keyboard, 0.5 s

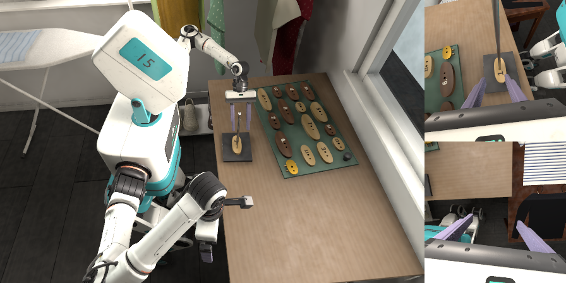R -18 774 257, 0 100 0, -11 0 -99, 128. L 111 984 802, 2 82 -58, -100 0 -4, 55. Base. Camera 1866, -1 80 59, 100 2 0

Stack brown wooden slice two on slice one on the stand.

L> d101 r3 w52 q6
